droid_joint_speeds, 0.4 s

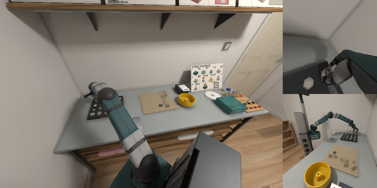R joints 13 53 63 27 0, 788 -148 810, 0 0 -100, 98 -22 0, 17, tips 15 25 125, 15 70 125, 6 43 69. Torso joints 480. Base. Head -51 39. Camera -6 106 1443, 49 -60 -63, -78 -63 0

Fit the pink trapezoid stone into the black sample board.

[0.00, 0.01, -0.01, 0.02, 0.02, 0.98, 0.000, 0.000, 0.000, 0.000, 0.000, 0.000, 0.000, 0.000, 0.000, 0.000, 0.000, 0.000, 0.000, 0.00, 0.00]
